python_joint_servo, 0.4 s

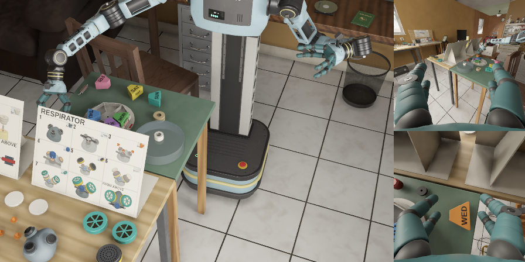R joints 37 60 -31 50 91 -50 48, 593 -573 83, 63 11 -77, 17 -99 1, 73, tips 19 -45 131, 19 44 131, -19 45 131, -19 -45 131. L joints -25 18 67 125 127 -96 33, 290 349 312, 58 -81 -7, -81 -58 -2, 112, tips 19 66 131, 19 -66 131, -19 -66 131, -19 66 131. Torso joints 679. Base. Camera 1819 370 1451, -67 -20 -71, -28 96 0
right.servo_j([0.650, 1.044, -0.538, 0.879, 1.580, -0.864, 0.845])
right.gripper.move(0.073)
right.move_thumb(0.019, -0.045, 0.131)
right.move_index(0.019, 0.044, 0.131)
right.move_middle(-0.019, 0.045, 0.131)
right.move_ring(-0.019, -0.045, 0.131)
left.servo_j([-0.440, 0.308, 1.163, 2.189, 2.217, -1.684, 0.578])
left.gripper.move(0.112)
left.move_thumb(0.019, 0.066, 0.131)
left.move_index(0.019, -0.066, 0.131)
left.move_middle(-0.019, -0.066, 0.131)
left.move_ring(-0.019, 0.066, 0.131)
torso.move(0.679)
base.move(0.000, 0.000, 0.000)

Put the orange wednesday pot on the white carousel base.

right.servo_j([0.648, 0.972, -0.530, 0.773, 1.588, -0.824, 0.761])
right.gripper.move(0.037)
right.move_thumb(0.019, -0.024, 0.131)
right.move_index(0.019, 0.026, 0.132)
right.move_middle(-0.019, 0.025, 0.131)
right.move_ring(-0.019, -0.026, 0.131)
